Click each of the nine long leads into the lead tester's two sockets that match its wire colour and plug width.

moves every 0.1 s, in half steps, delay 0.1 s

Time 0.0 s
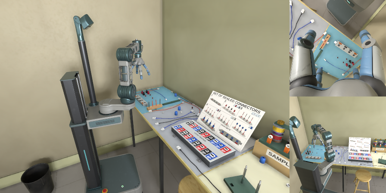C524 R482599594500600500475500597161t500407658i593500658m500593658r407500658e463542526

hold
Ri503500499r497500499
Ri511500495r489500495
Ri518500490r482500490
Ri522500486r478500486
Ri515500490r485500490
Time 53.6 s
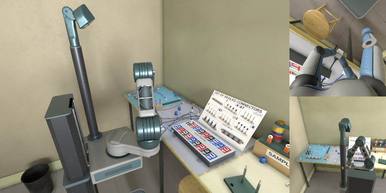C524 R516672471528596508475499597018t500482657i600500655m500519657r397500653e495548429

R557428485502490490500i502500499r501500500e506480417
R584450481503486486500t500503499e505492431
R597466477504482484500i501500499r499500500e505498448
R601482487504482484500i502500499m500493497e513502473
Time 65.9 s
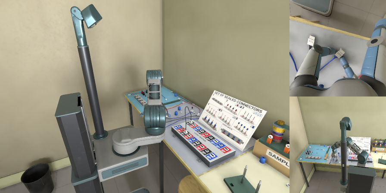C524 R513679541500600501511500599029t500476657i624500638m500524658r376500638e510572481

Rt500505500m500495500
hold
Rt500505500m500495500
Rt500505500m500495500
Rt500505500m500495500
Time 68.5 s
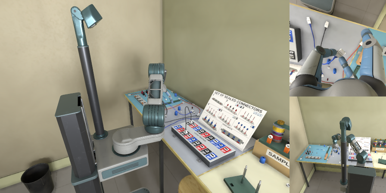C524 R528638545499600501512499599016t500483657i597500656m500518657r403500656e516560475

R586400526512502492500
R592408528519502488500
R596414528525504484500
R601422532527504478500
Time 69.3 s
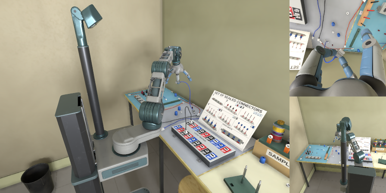C524 R568600557521593529514468594016t500483657i597500656m500518657r403500656e521559479

R525380503527514485500
R486380486524516492500
R444402468517516500500
R410436451510516508500
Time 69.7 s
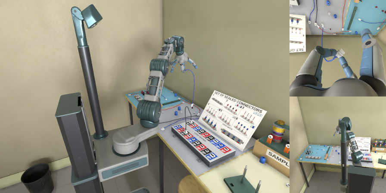C524 R571575557532585543520450584016t500483657i597500656m500518657r403500656e514552476

R390466439505516515500
R382488434502514518500
R380500433500514517500
R380506433500514517500
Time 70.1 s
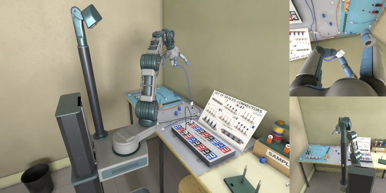C524 R548568544528585544534448579016t500483657i597500656m500518657r403500656e500544460

R379506435502512518500
R380506433504512517500e452498435
R381504429510512514500e458506431
R382506427515514512500e459520422
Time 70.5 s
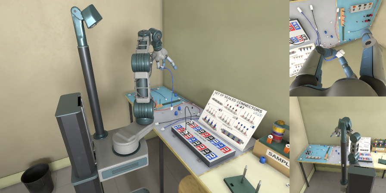C524 R523568531522586546546449573016t500483657i597500656m500518657r403500656e490543443

R406506411518516509500e445540408
R439508389523518507500e425562388
R469508402518514503500e427562404
R488506446508508501500
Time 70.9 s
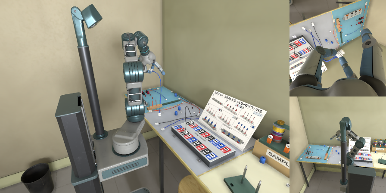C524 R505569511524578557557441557016t500483657i597500656m500518657r403500656e478554421

hold
hold
R502500501498500499500
hold
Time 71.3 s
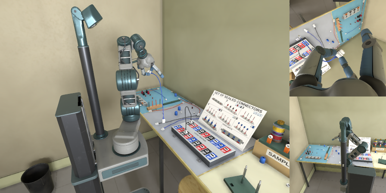C524 R505569508525578558558440555016t500483657i597500656m500518657r403500656e476555420

hold
R499500502
hold
R501500498
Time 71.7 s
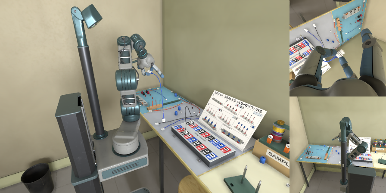C524 R505569508525578558558440556016t500483657i597500656m500518657r403500656e475555421

R519498467497506497500
R547498422493514495500e429512484
R566498394486520497500
R577500388477522498500
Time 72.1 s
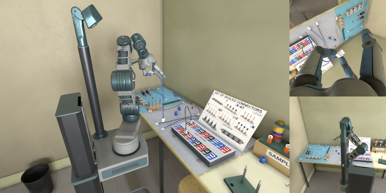C524 R511569497530579554560441554016t500483657i597500656m500518657r403500656e464556419

R579500393474522501500
R578500395477522500500
R580500391480522497500
R581500389483522494500
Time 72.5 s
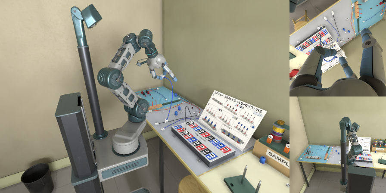C524 R527569474538586535568449553016t500483657i597500656m500518657r403500656e455554432

R580504391487522489500
R578512391489522483500
R574534395493522480500
R568558406494522481500
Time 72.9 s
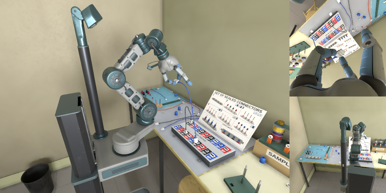C524 R544571450550584521571447546016t500483657i597500656m500518657r403500656e461558425

R555586440496520494500
R539608483496516516500e555514401
R521610536499508530500
R506600575502502535500e601468431
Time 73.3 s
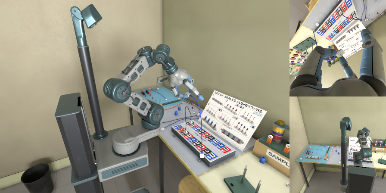C524 R554590441549586513577449538016t500483657i597500656m500518657r403500656e473561402

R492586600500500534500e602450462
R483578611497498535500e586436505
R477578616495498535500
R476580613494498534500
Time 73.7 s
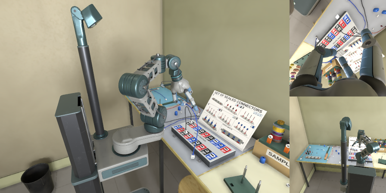C524 R552608461527596511588471538016t500483657i597500656m500518657r403500656e491549403

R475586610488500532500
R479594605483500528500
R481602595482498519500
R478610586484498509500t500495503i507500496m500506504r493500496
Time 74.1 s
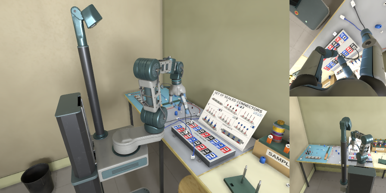C524 R547627483506600500592495540004t500487654i597500656m500510653r403500656e505542430

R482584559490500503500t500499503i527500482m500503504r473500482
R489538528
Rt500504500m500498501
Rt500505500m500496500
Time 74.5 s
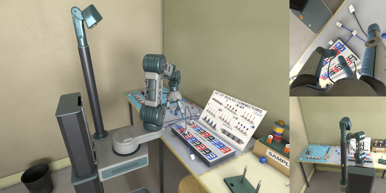C524 R545640493503600493592500540008t500486657i620500642m500513657r380500642e509543442

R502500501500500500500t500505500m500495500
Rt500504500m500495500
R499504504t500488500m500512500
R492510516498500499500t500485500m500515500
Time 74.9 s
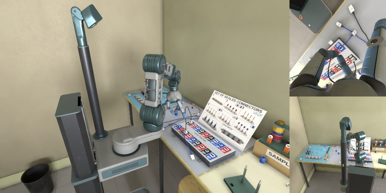C524 R545640492503600493592500540000t500491657i624500638m500509658r376500638e509543442

R486518531496498499500
R480526546494496498500
R477540555495496496500
R478556564493496495500
